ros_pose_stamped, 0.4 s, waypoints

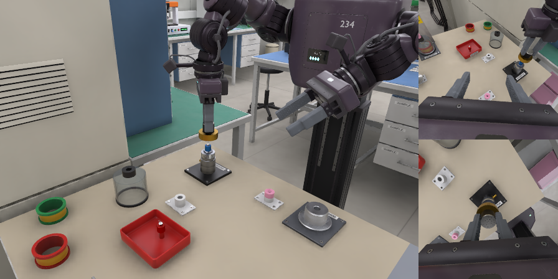R 525 -134 142, 0 0 -100, -69 -72 0, 28. L 522 71 205, 55 -59 -59, -73 -69 0, 70. Base. Camera 1053 309 437, -69 -57 -44, -64 77 1
right_pose: {position: {x: 0.5252, y: -0.1338, z: 0.1416}, orientation: {x: 0.928, y: -0.372, z: 0.000, w: 0.000}}
right_gripper: {position: 0.0278}
left_pose: {position: {x: 0.5225, y: 0.0715, z: 0.2048}, orientation: {x: 0.818, y: -0.352, z: 0.417, w: 0.181}}
left_gripper: {position: 0.0695}
base: {forward: 0.0000, left: 0.0000, turn_left: 0.000}

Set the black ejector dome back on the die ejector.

right_pose: {position: {x: 0.5248, y: -0.1330, z: 0.1135}, orientation: {x: 0.930, y: -0.369, z: 0.000, w: -0.001}}
right_gripper: {position: 0.0148}
left_pose: {position: {x: 0.5224, y: 0.0709, z: 0.2046}, orientation: {x: 0.821, y: -0.348, z: 0.416, w: 0.178}}
base: {forward: 0.0000, left: -0.0003, turn_left: 0.000}
